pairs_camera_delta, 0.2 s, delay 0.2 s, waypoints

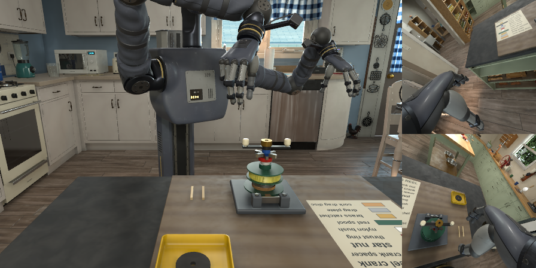R 101 -89 646, 1 96 28, -53 24 -82, 60, tips 15 9 124, 24 84 125, 6 85 125, -10 40 66, -22 39 60. L 498 -156 1000, 0 96 28, -51 -24 83, 96, tips 15 12 123, 21 -106 124, 4 -106 125, -13 -107 122, -28 -104 102. Base. Camera 344, 0 -96 -28

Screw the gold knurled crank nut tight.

done
